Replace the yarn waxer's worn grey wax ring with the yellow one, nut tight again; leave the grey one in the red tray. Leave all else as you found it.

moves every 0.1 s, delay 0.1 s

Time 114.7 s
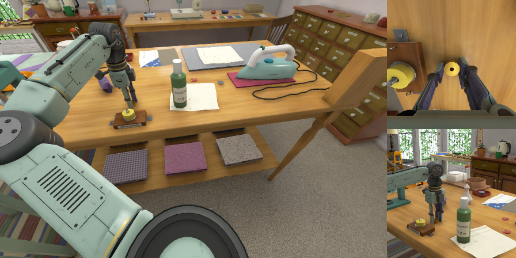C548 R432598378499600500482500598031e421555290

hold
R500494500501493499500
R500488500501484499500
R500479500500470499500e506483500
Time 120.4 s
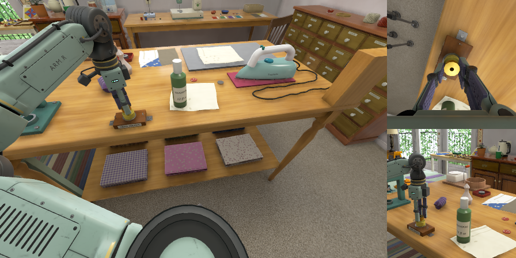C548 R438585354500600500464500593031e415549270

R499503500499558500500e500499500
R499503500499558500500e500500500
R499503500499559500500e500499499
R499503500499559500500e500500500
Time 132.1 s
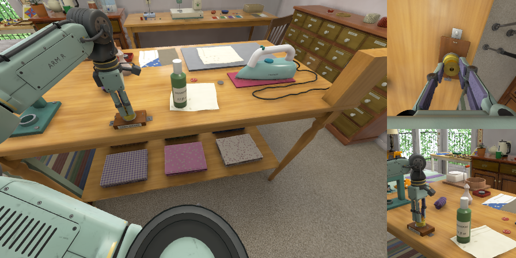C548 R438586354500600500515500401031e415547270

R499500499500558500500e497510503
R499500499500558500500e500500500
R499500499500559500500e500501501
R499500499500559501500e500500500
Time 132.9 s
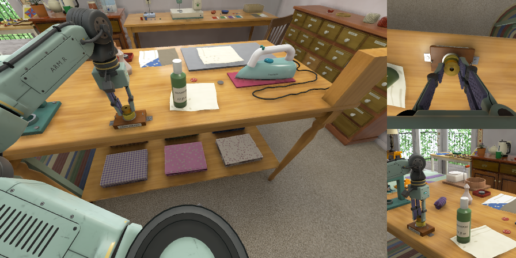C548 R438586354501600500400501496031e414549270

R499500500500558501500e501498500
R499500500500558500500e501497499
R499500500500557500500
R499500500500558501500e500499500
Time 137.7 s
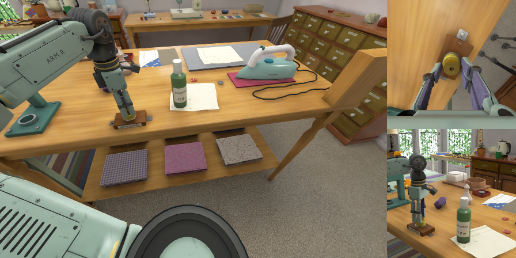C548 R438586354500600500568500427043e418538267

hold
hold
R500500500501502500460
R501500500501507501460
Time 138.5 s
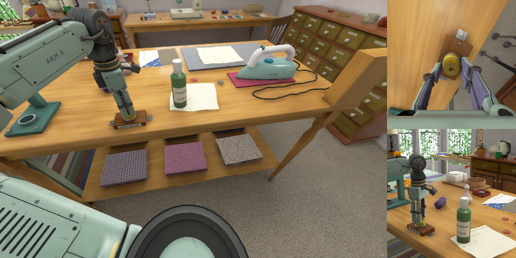C548 R438586354500600501535501406042e416543268

R501500500499558500460e495516506
R500501500500558500500
R500501499500558500500e496514504
R499501500500558501500e500501501
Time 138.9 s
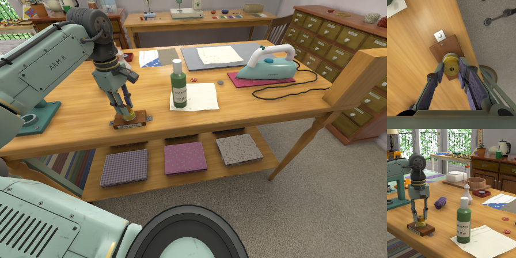C548 R438586354500600501454501411031e414550270

R499501500499558501500e501498500
R499500500499558501500e500502501
R499500500499558501500e501498500
R499500500500557501500e500500501
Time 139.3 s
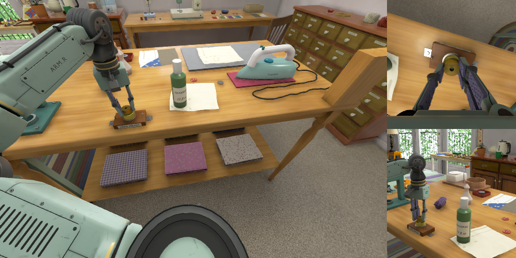C548 R438586354500600501403500475031e414549270

R499500500500558501500e500499500
R499500500500558501500e501497501
R499500500500559501500e500501501
R500500501500559501500e501498500
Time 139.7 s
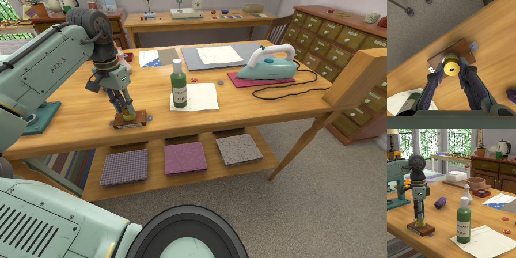C548 R438586354500600501416500555031e414550270

R500500501500557501500e500500500
R500500501500558501500e500501501
R500500501500558501500e501496499
R500500500500559500500e500500500
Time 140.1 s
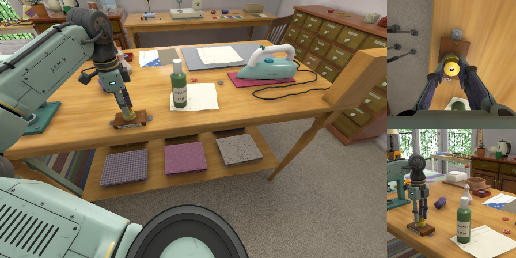C548 R438586354500600500484500599031e415549270

R500500500500558500500e500500500
R500500500500559500500e500500500
R501500500500558500500e500500500
R501500500499558500500e501496499
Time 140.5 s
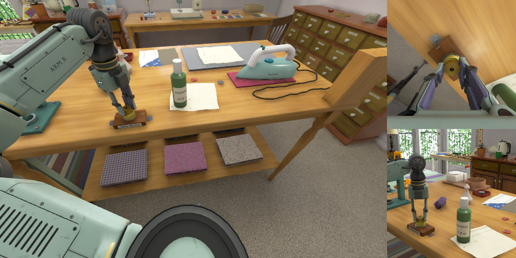C548 R438586354500600501563500578031e414550270

R501500500499558500500e500500501
R501500500499554501500
R501500499500534501500
R500500499500514500500
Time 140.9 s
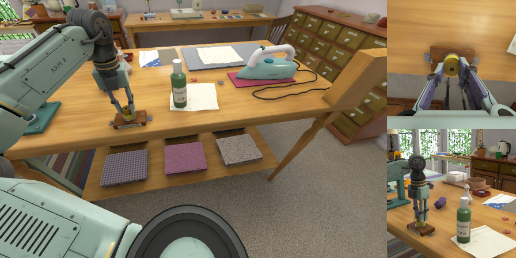C548 R438586354500600501599500511031e414552271

hold
hold
R501500499499498500512e501496499
R501500499499492500500e501496498
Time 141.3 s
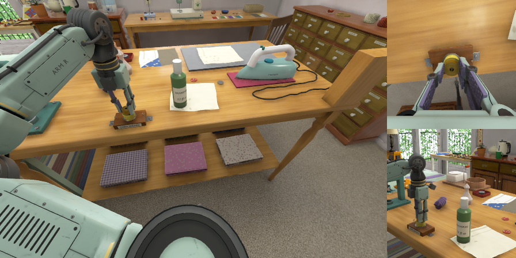C548 R438586354500600501600500505031e414552271

R500500499500473500500e502492497
R499500500500454500500e503488495
R500500500500444500500e504484495
R500500500501442500500
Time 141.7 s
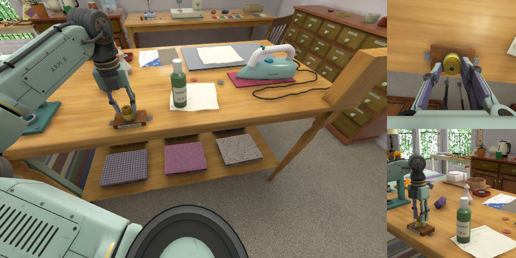C548 R438586354499600500587500549043e415547270

R500500500501443500500e505484494
R500500500501442499500e506482494
R500499500500442499500
R500499500500441500500e502495499
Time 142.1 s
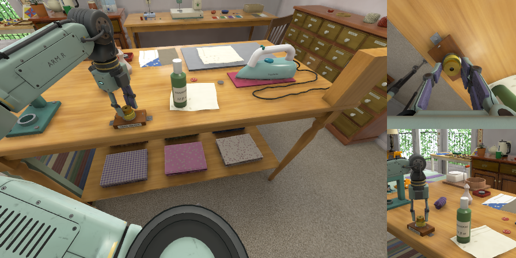C548 R438586354500600501523499597043e417541267

R500500500500441500500
R500501500501442500500e498504500
R500500500501441500500
R500500500501441500500e499502501
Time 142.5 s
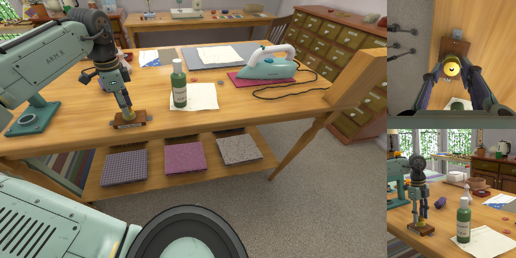C548 R438586354500600501443499582043e417541267

R500500500500442500500
R500500500500443499500e499503501
R500500500500441499500
R500500501501441500500e500501500
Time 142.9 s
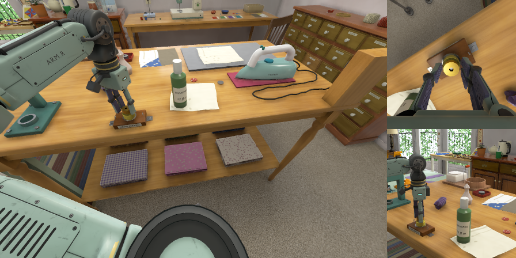C548 R438586354500600500401500513043e417541267

R500500500500442500500
R501500500500442500500e499503501
R500500500500442500500
R500500500501442500500e500499499
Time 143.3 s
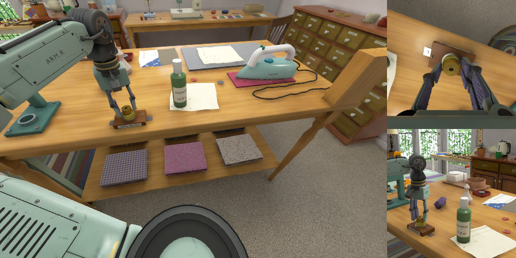C548 R438586354500600500424500435043e417540268

R499500500501442500500e499501499
R500500500501442500500e499502500
R500500500500441499500e499503501
R500500500500442500500
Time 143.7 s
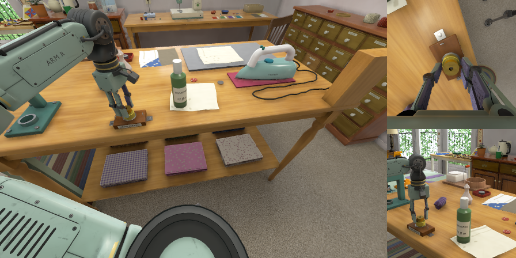C548 R438586354499600501497501400043e417541267

R500500500500442500500e500501500
R500500500501445500500
R500500500501466500500
R500499500500487500500
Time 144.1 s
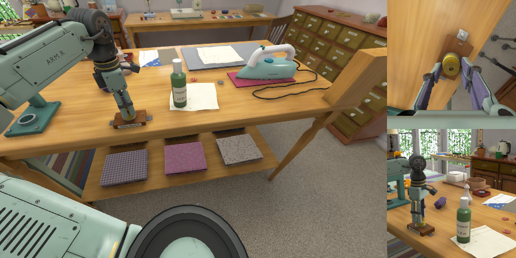C548 R438586354500600501569501427043e418539267

hold
hold
R500501500500502500460
R500500500500507500460
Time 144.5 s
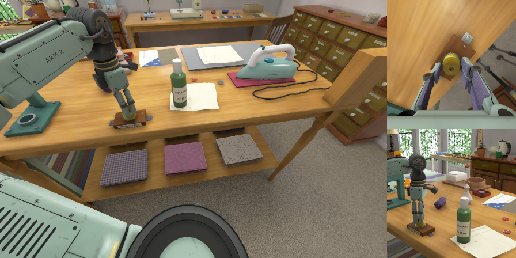C548 R438586354500600500572500431043e418539267

R500500500499526500460
R500500500499545500500
R500501500500555500500e493519505
R500501500500558499500
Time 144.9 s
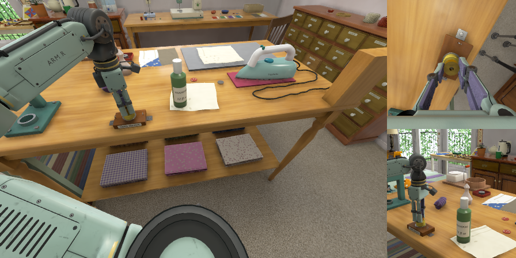C548 R438586354500600500535500406031e416545269

R500501500500558499500e496514505
R500501500499558500500e498509504
R500501500500557500500e500500500
R500501500500558500500
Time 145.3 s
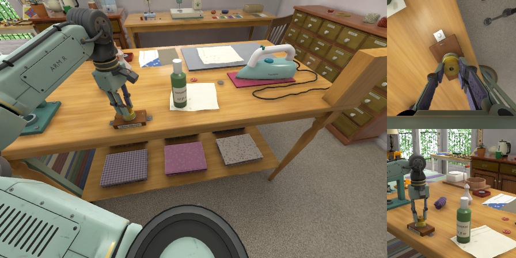C548 R438586354500600500454500411030e415549270

R500501500499558500500e500500500
R500501500499558500500e501497499
R500501500500557500500
R500501500500558500500e500500499
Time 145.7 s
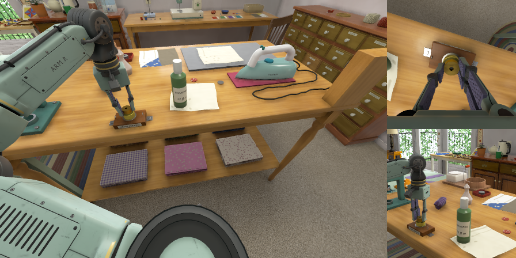C548 R438586354500600500403500474030e414550271

R500501499500559500500e500498499
R499501499500558500500e499502500
R499501500499557500500e500499500
R499501500500557500500e500501501
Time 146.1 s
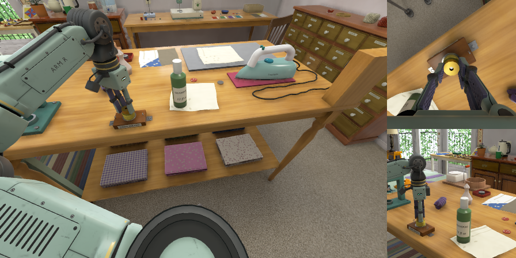C548 R438586354500600500416500555030e414550271

R499501500500558500500e500500500
R499501500500559500500e500500500
R499501500500559500500e500500500
R499501500500558500500e501497499
